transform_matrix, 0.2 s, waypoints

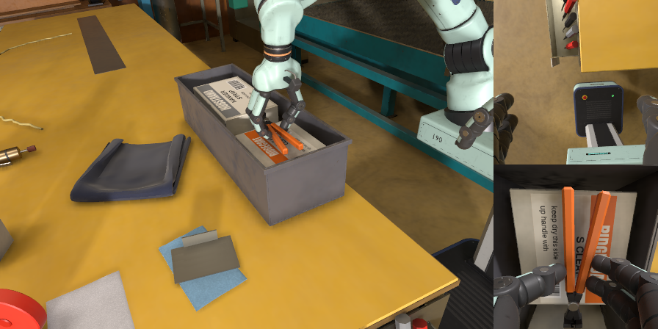R 664 -256 186, 2 -9 -100, 100 0 2, 27, tips 0 -23 175, 15 29 177, -15 24 177. L 493 201 277, 0 0 -100, 0 -100 0, 152, tips 0 92 177, 15 -91 178, -15 -91 178. Camera 1013 456 611, -29 -78 -56, -91 40 -9
right matrix: 0.006 1.000 0.023 0.664 0.996 -0.004 -0.091 -0.256 -0.091 0.024 -0.996 0.186; gripper: 0.027; thumb: 0.000 -0.023 0.175; index: 0.015 0.029 0.177; middle: -0.015 0.024 0.177
left matrix: 1.000 0.000 0.000 0.493 0.000 -1.000 0.000 0.201 0.000 0.000 -1.000 0.277; gripper: 0.152; thumb: 0.000 0.092 0.177; index: 0.015 -0.091 0.178; middle: -0.015 -0.091 0.178

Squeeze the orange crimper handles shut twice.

right matrix: 0.006 1.000 0.023 0.664 0.996 -0.004 -0.091 -0.256 -0.091 0.024 -0.996 0.172; gripper: 0.012; thumb: 0.000 -0.008 0.169; index: 0.015 0.018 0.174; middle: -0.015 0.009 0.172
